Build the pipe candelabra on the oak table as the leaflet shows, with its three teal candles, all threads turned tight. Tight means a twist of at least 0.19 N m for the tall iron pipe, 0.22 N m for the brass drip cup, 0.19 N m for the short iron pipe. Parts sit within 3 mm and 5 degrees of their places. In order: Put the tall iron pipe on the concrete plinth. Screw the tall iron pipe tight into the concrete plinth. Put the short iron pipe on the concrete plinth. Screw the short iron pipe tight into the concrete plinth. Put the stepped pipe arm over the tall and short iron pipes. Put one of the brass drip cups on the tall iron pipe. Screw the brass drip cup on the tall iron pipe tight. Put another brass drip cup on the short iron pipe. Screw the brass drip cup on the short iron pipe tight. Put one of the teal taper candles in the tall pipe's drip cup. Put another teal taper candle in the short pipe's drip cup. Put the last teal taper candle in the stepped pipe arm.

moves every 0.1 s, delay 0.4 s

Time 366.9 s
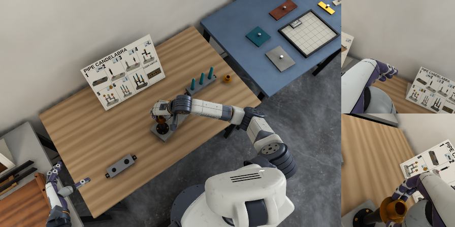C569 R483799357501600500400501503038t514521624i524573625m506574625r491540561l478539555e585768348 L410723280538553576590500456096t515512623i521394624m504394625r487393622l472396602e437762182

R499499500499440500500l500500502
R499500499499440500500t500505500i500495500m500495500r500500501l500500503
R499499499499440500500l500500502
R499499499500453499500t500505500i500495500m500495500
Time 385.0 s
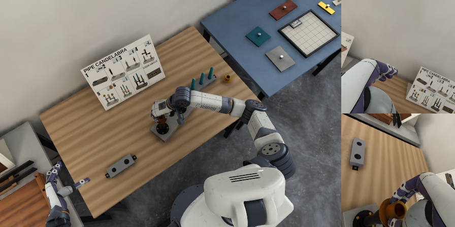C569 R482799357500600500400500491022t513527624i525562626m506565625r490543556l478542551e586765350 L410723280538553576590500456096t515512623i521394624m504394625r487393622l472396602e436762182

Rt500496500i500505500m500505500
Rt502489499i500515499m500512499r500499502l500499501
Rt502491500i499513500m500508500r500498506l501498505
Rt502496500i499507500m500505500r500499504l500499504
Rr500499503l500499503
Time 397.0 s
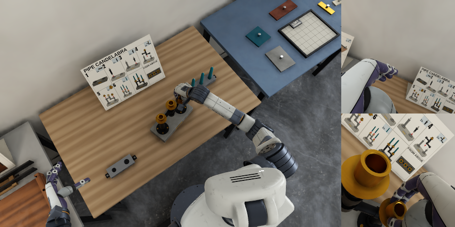C569 R507811389499600500451500587022t514527624i525563626m506565625r490543556l478542551e591782329 L410723280538553576590500456096t515512623i521394624m504394625r487393622l472396602e437762182

R500500499500462499500t501496500i500505500m500504500
R500500499500445499500t501493499i500511499m500509499r500498502l500499502
R501501500500442500500t501493500i499509500m500507500r500499504l501498503
R501500500499442500500t501498500i499505500m500503500r500498507l501498506
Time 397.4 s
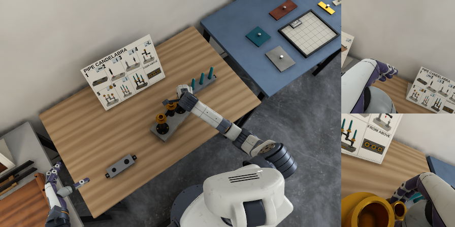C569 R507810389500600500482500598025t514525624i525564626m506566626r490543556l478542551e582785324 L410724280538553576590500456096t515512623i521394624m504394625r487393622l472396602e437762182

R500500500499444500500l500500504
R500500501499446501500i500499500r500500504l500500503
R500500501499446501500r500500502l500500502
R500499500499446501500r500500502
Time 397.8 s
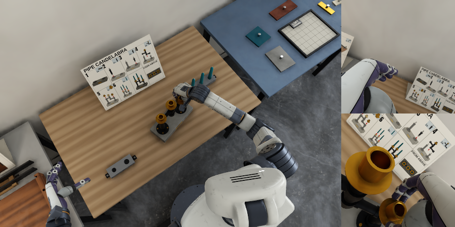C569 R507811388501600500415501553041t515518624i524574626m506574626r490541560l479540554e599775337 L410723280538553576590500456096t515512623i521394624m504394625r487393622l472396602e437762182

R500499500499443501500
R499500500499441500500t500504501i500494500m500494500r500499502l501499502
R499500500499440500500
R499498499499448500500t500505500i500494500m500494500
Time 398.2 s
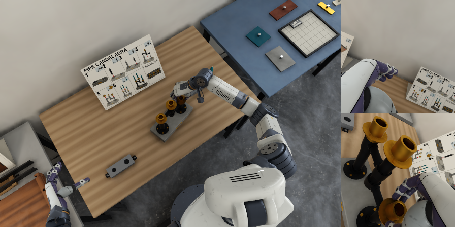C569 R508811389500600501406501467038t515520624i524573626m506573626r490541565l478540558e595765349 L410723280538553576590500456096t515512623i521394624m504394625r487393622l472396602e437762182

R499498499499470500500t500506500
R500499499499496500500t500506499i499496499m500497499r500500499l500500499
R502500499500527499500t501513497i499493498m500494498r500500497l500500498
R502500500500548499500t501519495i499491498m500492497l501500497
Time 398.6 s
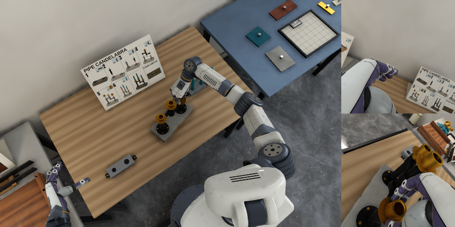C569 R507811389500600500450500413029t515523625i524568626m506567626r490540566l479539560e574756357 L410724280538553576590500456096t515512623i521394624m504394625r487393622l472396602e437762182

R502500499500557500500t503515496i499493498m500495498r500500497
R501500499500559501500t504511497i499494498m500496498r500500497l501500497
R500500498500557501500t505508498i499495499m500497499r500500497e540522474
R500500498500554500500t505506499i499496499m500498499r500500497l500500498e523527469
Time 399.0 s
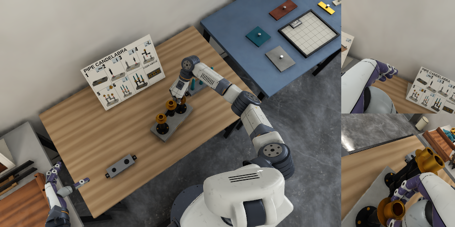C569 R507811389501600500421501438023t513527624i524566626m506564625r490540564l479539557e582759355 L410723280538553576590500456096t515512623i521394624m504394625r487393622l472396602e437762182

R499499498500554500500t506507499r500500497l500500498
R499500498500554500500i499495499m500497499l500500498e501527468
R499500498501555500500r500501498l500501498
R498500497501557500500t505508498
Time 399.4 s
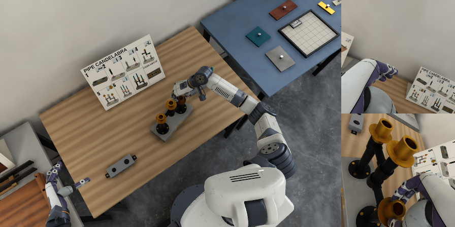C569 R508811389501600500400501507024t513527624i524566625m506565625r490540561l479539555e598769344 L410723280538553576590500456096t515512623i521394624m504394625r487393622l472396602e437762182

R498500498501559500500m500498499r499501499l500501499
R498499498500558500500t504506499i499496499
R497499498500540499500t502503500i500499500m500499500r500500499
R497499499501515499500t500499500i500501500m500501500r501500500
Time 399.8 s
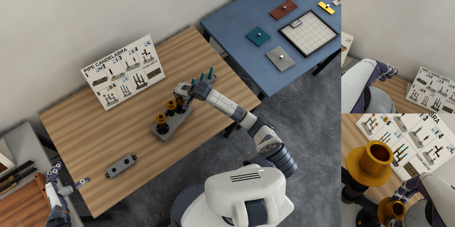C569 R508811389500600500436500577024t514526624i524566626m506565625r491540558l479540553e594781331 L410723280538553576590500456096t515512623i521394624m504394625r487393622l472396602e436762182

R498500499501484499500t500498500i500503500m500502500l500499500
R499501499500458499500t499496500i500505500m500504500
R501501500499445500500t500494500i500507500m500506500r499500503l500500503
R501500500499440500500t500496500i500505500m500506500r499499504l500500503
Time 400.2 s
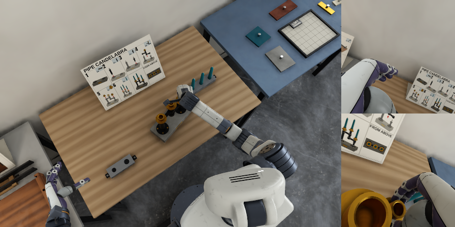C569 R507811389500600500488500599026t515525625i524566626m506566625r490541557l479540552e580786323 L410724280538553576590500456096t515512623i521394624m504394625r487393622l472396602e436762182

R501499501500442501500t501499500i500502500m500503500
R500499501500444501500r500500505l500500503
R500500501499447501500l500500503
R500499501499446501500e484479526
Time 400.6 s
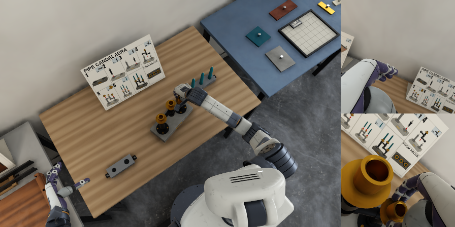C569 R507811388501600500418501558038t514520624i524573626m506573625r490540561l478540555e595779333 L410723280538553576590500456096t515512623i521394624m504394625r487393622l472396602e436762182

R500499501499445501500r500500502l501500502
R499500500499443501500
R499500500500441500500t500505500i500494500m500495500r500500501l501500502
R499499500500440500500
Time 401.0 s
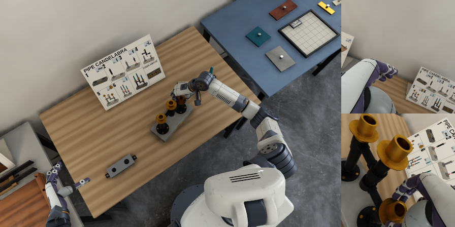C569 R508811389501600500400501493038t515520624i524573626m506573625r490540565l478539558e597768346 L410723280538553576590500456096t515512623i521394624m504394625r487393622l472396602e436762182

R499498500499451500500t500505500i500494500m500495500
R500498499499475500500t500502500i500498500m500499500
R500499499500503499500t501508498i499495499m500497499r500500499l500500499
R501500499500532499500t502520494i499490497m500492497r500500497l500500497
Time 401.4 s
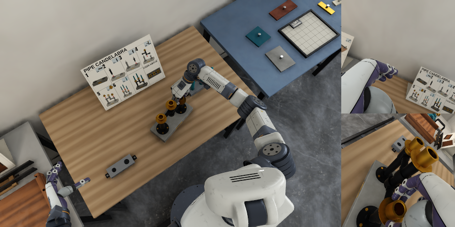C569 R507811389500600501440501420030t515524625i524569626m506570625r490540566l479539560e578758355 L410723280538553576590500456096t515512623i521394624m504394625r487393622l472396602e437762182

R501500500500551500500t503527491i498487496m500489496
R501500499500558500500t504524492m500492497r500500497l501500497
R500499499500559500500t505522493r500500497l501500498
R499499498500558501500t505520495r500500497l501500498
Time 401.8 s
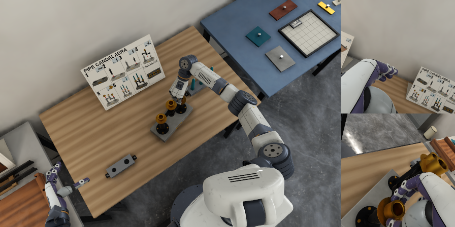C569 R507811389501600501440501420024t514526624i524566625m506565624r490540565l479539559e577758356 L410724280538553576590500456096t515512623i521394624m504394625r487393622l472396602e437762182

R499499498500557501500t505517496i498490498m499494499r500500497l500500498e523528466
R499500498500556501500t505514497i499492498m500496499r500500497l500500498
R499500498501557500500t506510498i499494499m500498500l500500498e493530464
R499500499501558500500t506507499i499496499m500499500r500501498l500501498
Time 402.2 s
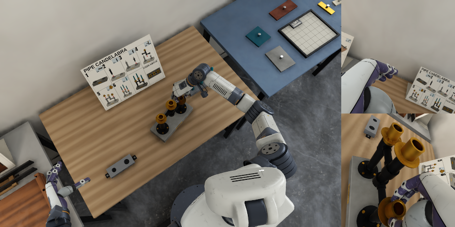C569 R508811389501600500400501502022t513527624i524565625m506564624r490540561l479540555e596768346 L410723280538553576590500456096t515512623i521394624m504394625r487393622l472396602e437762182

R498500499501559500500t505505499i499496499m500500499
R498500499500559499500t504504499i499497499m500501500r499502500
R498500499500553499500t501503499i500498499m501500500
R498500499501530499500t500501500i500499500m500499500r500499500
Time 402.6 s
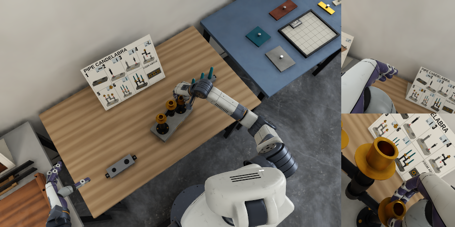C569 R508811389500600499435500576024t514526625i524566626m506565625r491540558l479540553e595780331 L410723280538553576590500456096t515512623i521394624m504394625r487393622l472396602e436762182

R499500500501510499500t499499500i500501500m499500500
Rt499497500i500504500m500502500
Rt500494500i500508500m500506500r500500501l500499501
Rt500494500m500507500r500500502
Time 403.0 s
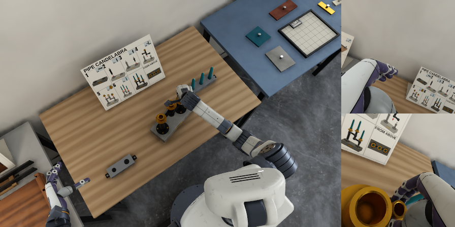C569 R507811388499600500488500599026t515526624i524566626m506567625r490541558l479541552e578787321 L410724280538553576590500456096t515512623i521394624m504394625r487393622l472396602e436762182

Rt501497500i500504500m500504500r500501505l500499505
R499500500500493500500r500500504
R500500500500471500500t500501500i500499500r500499503
R501500500500451500500t500501500r500500502l500500502
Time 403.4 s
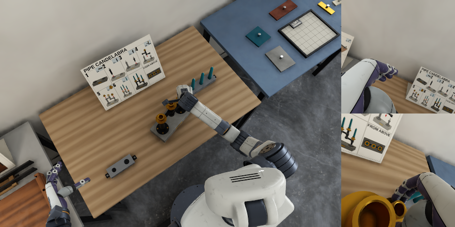C569 R508811389500600500489500599037t514520625i524573626m506572625r490540559l478540553e578786321 L410723280538553576590500456096t515512623i521394624m504394625r487393622l472396602e436762182

R502499500500443500500r500500502
R501499501500442501500l500500502
R500499501499443501500r500500502
R500500501499443501500
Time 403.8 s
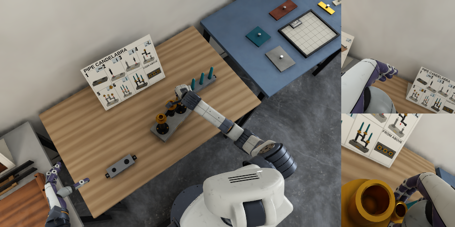C569 R507811388501600500452501588038t515520624i524573626m506574625r490540563l478539557e588784326 L410724279538552576590500456096t515512623i521394624m504394625r487393622l472396602e436762182

R500499501499444501500e493476530
R500499501499444501500
R499499500499443501500
R499499500499441501500t500505500i500493500m500496500
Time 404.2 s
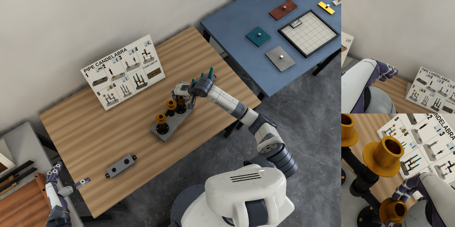C569 R507811388502600500402501522038t515520624i524573626m506574625r490540566l478539559e598772341 L410723280538553576590500456096t515512623i521394624m504394625r487393622l472396602e437762182

R499499500499441501500
R499499500499444500500t500505500m500495500
R500498500499465500500t500505500i500497499m500495500
R500498499500491499500t500505499i499496499m500499500
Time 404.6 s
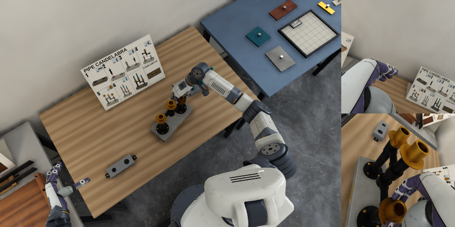C569 R508811389500600501418501442036t515521624i524571626m506573625r490540566l478539559e585763352 L410723280538553576590500456096t515512623i521394624m504394625r487393622l472396602e436762182

R501500499500522499500t501516495i498490497m500495497r500501498l501500498
R501500500500546500500t503526491i498486496m500491496r500500497
R502500500500557500500t504524492i498488496m500492497l501501497
R501499499500558500500i498486496r500500497
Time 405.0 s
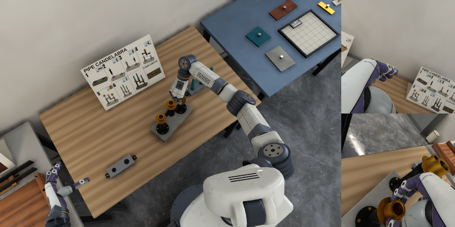C569 R507811389500600500457500410026t515525625i524566625m506567625r490540566l478539559e571756357 L409724280538553576590500456096t515512623i521394624m504394625r487393622l472396602e436762182

R500499498500557500500t506520494i498487496r500500497l500500498
R499499498500555501500t506518495i498488497m500495499l500500498
R499499498501554501500t506516496i498490497m500496499r500500497l500500498e519520473
R499499498501554500500t506513497i499491498m500498500l500501498
